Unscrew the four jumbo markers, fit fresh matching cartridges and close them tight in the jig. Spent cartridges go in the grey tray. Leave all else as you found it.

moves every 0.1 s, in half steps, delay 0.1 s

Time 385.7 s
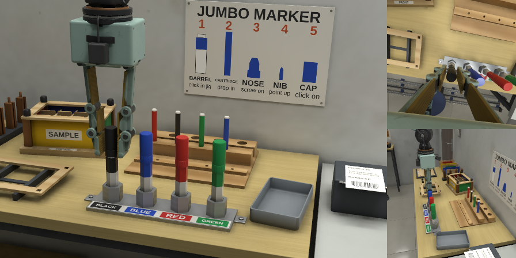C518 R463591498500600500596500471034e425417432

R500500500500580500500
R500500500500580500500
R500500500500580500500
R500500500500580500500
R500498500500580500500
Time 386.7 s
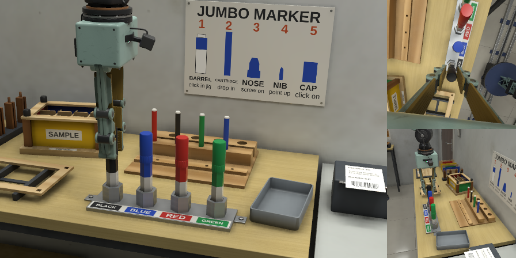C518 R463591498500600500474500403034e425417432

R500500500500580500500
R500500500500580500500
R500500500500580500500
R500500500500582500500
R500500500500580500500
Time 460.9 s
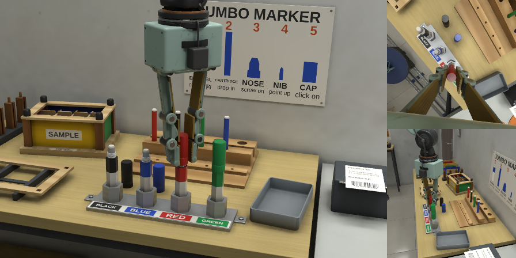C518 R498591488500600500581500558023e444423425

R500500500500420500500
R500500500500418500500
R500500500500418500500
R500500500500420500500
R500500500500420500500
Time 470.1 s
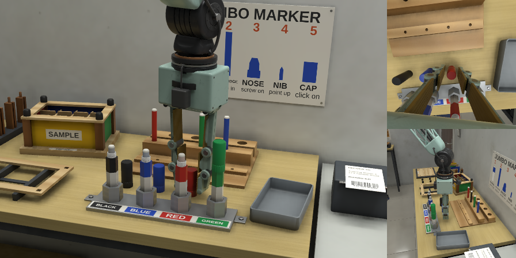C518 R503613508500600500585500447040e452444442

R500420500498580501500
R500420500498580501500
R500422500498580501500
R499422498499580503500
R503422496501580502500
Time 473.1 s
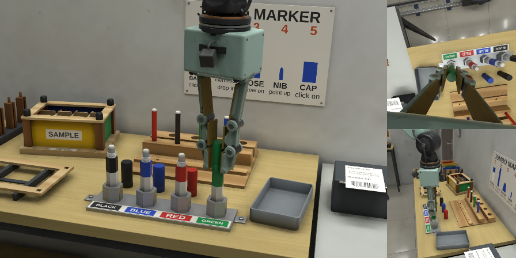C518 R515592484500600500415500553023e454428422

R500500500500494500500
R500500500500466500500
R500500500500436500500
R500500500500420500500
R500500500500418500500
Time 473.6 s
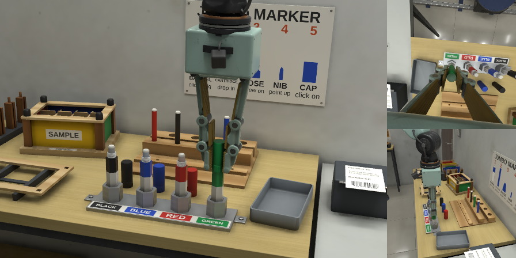C518 R515592484500600500403500523023e454428422

R500500500500420500500
R500500500500420500500
R500500500500420500500
R500500500500420500500
R500500500500418500500
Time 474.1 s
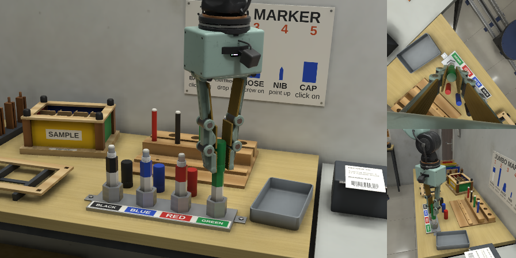C518 R515592484500600500414500448023e454428422

R500500500500418500500
R500500500500420500500
R500500500500420500500
R500500500500420500500
R500500500500420500500
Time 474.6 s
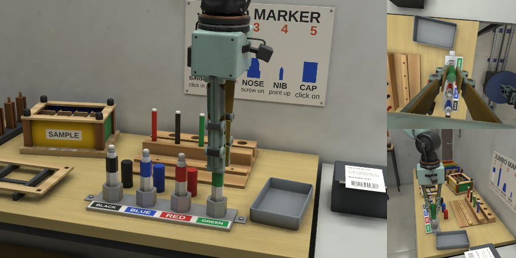C518 R515592484500600500475500403023e454427422

R500500500500420500500
R500500500500420500500
R500500500500420500500
R500500500500418500500
R500500500500420500500
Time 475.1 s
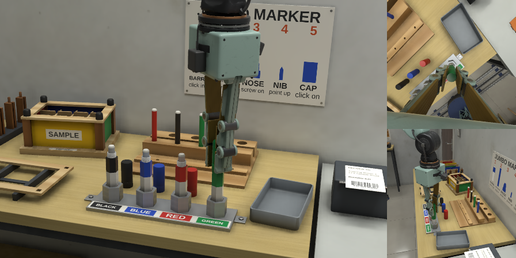C518 R515592484500600500550500413023e454427422

R500500500500420500500
R500500500500420500500
R500500500500420500500
R500500500500420500500
R500500500500418500500
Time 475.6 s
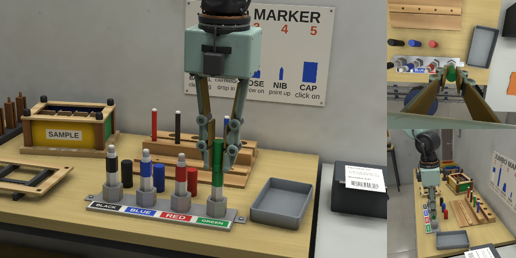C518 R515592484500600500596500473023e454427422

R500500500500420500500
R500500500500420500500
R500500500500420500500
R498500501500420500500
R498500501500418500500
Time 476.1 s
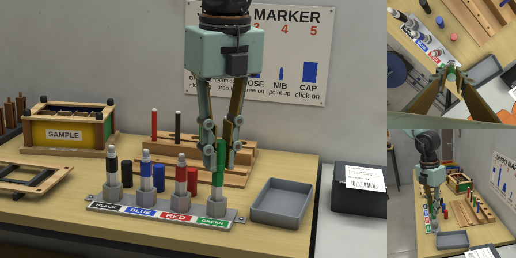C518 R515592484500600500588500547023e454427422

R500500500500418500500
R500500500500420500500
R500500500500420500500
R500500500500420500500
R500500500500420500500
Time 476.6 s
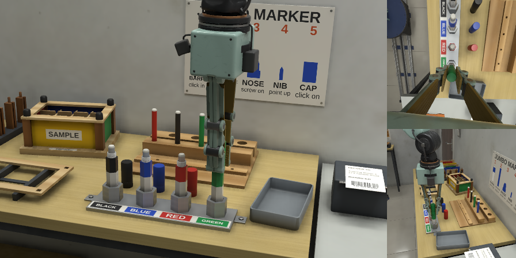C518 R515592484500600500530500595023e454427422

R500500500500420500500
R500500500500420500500
R500500500500420500500
R500500500500430500500
R500500500500460500500
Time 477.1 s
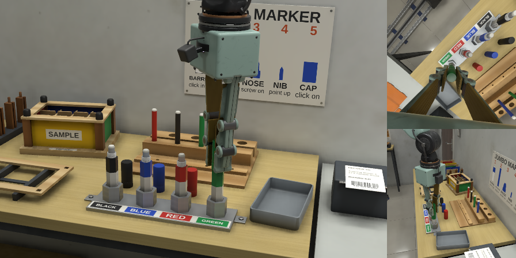C518 R515592484500600500456500590023e454427422

hold
hold
R500500500500500500510
hold
hold
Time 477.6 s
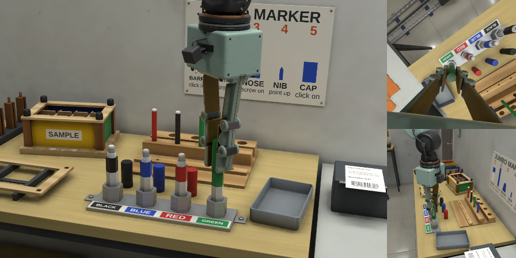C518 R515592484500600500446500584024e454427422

hold
R500500500500502500500
R500500500500526500500
R500500500500558500500
R500500500500576500500
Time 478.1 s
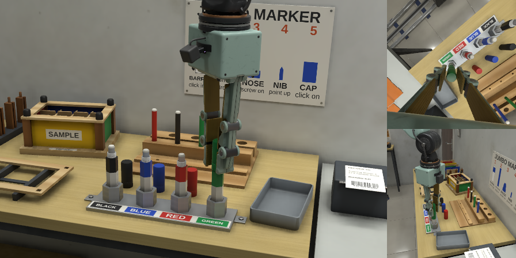C518 R515592484500600500458500591033e454427422

R500500500500580500500
R500500500500582500500
R500500500500580500500
R500500500500580500500
R500500500500580500500
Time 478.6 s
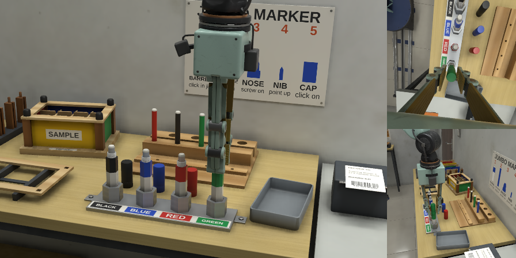C518 R515592484500600500533500594033e454427422

R500500500500582500500
R500500500500580500500
R500500500500580500500
R500500500500580500500
R500500500500580500500
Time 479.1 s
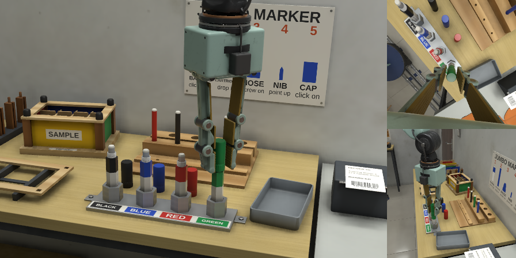C518 R515592484500600500590500544033e454427422

R500500500500580500500
R500500500500580500500
R500500500500580500500
R500500500500580500500
R500500500498580501500
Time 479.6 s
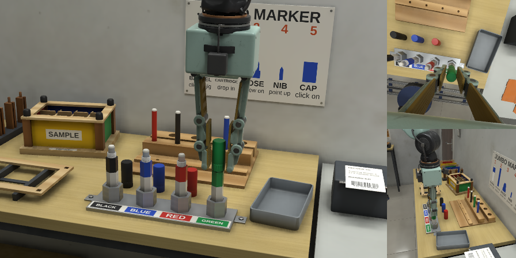C518 R515592484500600500595500469033e454427422

R500500500498580501500
R500500500500580500500
R500500500500582500500
R500500500500582500500
R500502500500580500500
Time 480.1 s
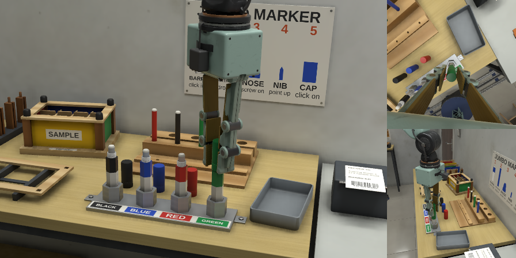C518 R515592484500600500547500412033e454427422

R500500500500580500500
R500500500500580500500
R500500500500580500500
R500498500500580500500
R500500500500580500500
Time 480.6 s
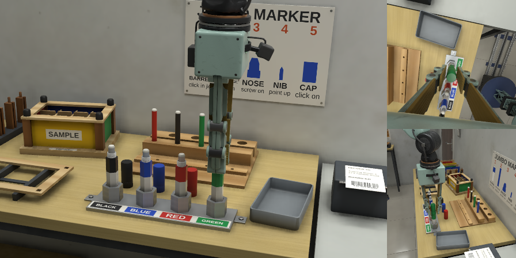C518 R515592484500600500472500404033e454427422

R500500500500580500500
R500500500500580500500
R500500500500580500500
R500500500500580500500
R500500500500580500500
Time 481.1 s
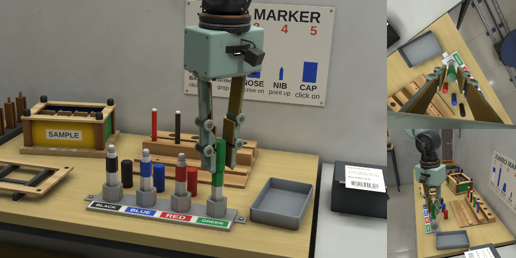C518 R515592484500600500413500451033e454427422

R500500500500580500500
R500500500500580500500
R500500500500580500500
R500500500500582500500
R500500500500578500500
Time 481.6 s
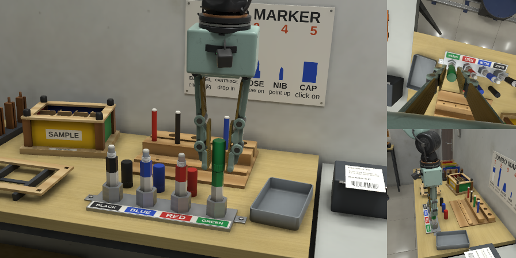C518 R515592484500600500403500526033e454427422

R500500500500548500500
R500500500500516500500
hold
hold
R500500500500500500467
hold
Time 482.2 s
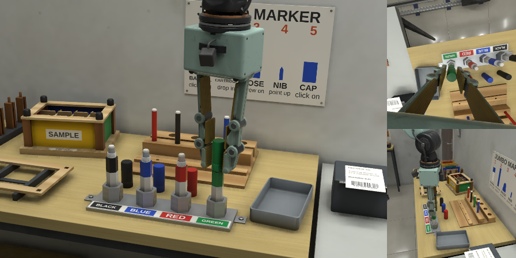C518 R515592484500600500415500553033e454427422

hold
hold
hold
hold
R500500500500484500500
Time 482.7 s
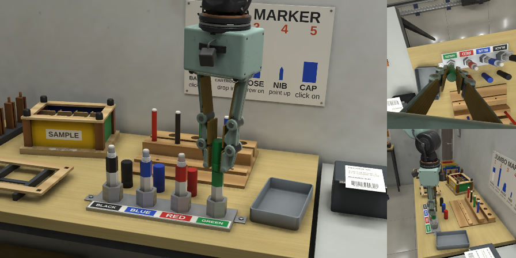C518 R515592484500600500415500553023e454427422

R500500500500452500500
R500500500500428500500
R500500500500420500500
R500500500500418500500
R500500500500418500500
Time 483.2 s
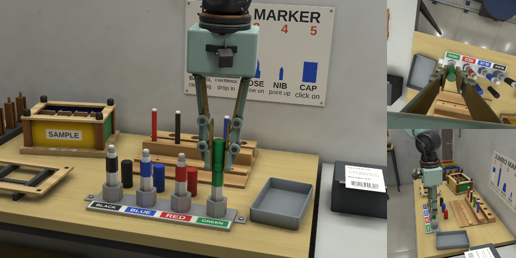C518 R515592484500600500400500509023e454427422

R500500500500420500500
R500500500500420500500
R500500500502420499500
R500500500502420499500
R500500500500420500500
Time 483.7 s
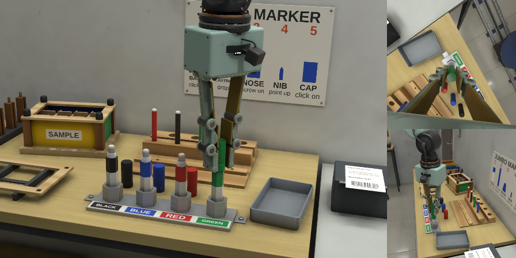C518 R515592484500600500423500436023e454427422

R500500500500420500500
R500500500500420500500
R500500500500420500500
R500500500500420500500
R500500500502420499500
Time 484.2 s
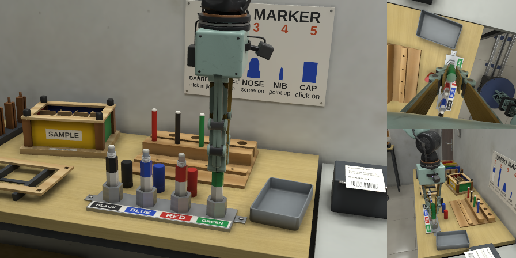C518 R515592484500600500489500401023e454427422

R500500500500418500500
R501500502500420500500
R501500502500420500500
R500500500501420502500
R500500500501420502500
